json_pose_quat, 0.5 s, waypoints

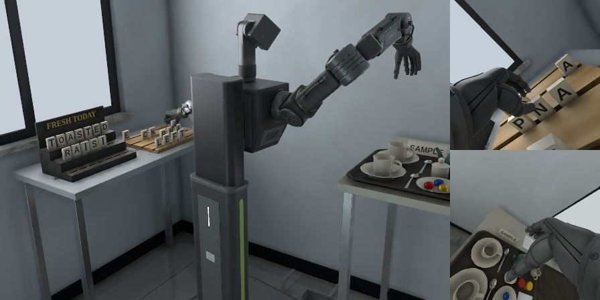R 361 -439 419, 0 0 -100, 100 0 0, 81, tips 13 -10 103, 18 89 104, 3 90 105, -11 90 102, -24 88 86. L 237 707 65, -7 46 -88, 13 -87 -47, 21, tips 12 -22 104, 20 -56 106, 5 -56 106, -8 -34 56, -18 -33 50. Base. Camera -1222 -1163 713, 67 67 -32, 70 -71 -3
{"right": {"position": [0.361, -0.439, 0.419], "rotation": [0.001, -0.707, -0.707, 0.000], "gripper": 0.081, "thumb": [0.013, -0.010, 0.103], "index": [0.018, 0.089, 0.104], "middle": [0.003, 0.090, 0.105], "ring": [-0.011, 0.090, 0.102], "little": [-0.024, 0.088, 0.086]}, "left": {"position": [0.237, 0.707, 0.065], "rotation": [0.241, -0.968, -0.073, 0.018], "gripper": 0.021, "thumb": [0.012, -0.022, 0.104], "index": [0.020, -0.056, 0.106], "middle": [0.005, -0.056, 0.106], "ring": [-0.008, -0.034, 0.056], "little": [-0.018, -0.033, 0.050]}, "base": [0.000, 0.000, 0.000]}

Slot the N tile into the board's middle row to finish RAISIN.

{"left": {"position": [0.236, 0.707, 0.040], "gripper": 0.011, "thumb": [0.012, -0.027, 0.104], "index": [0.020, -0.049, 0.105], "middle": [0.005, -0.049, 0.105]}}
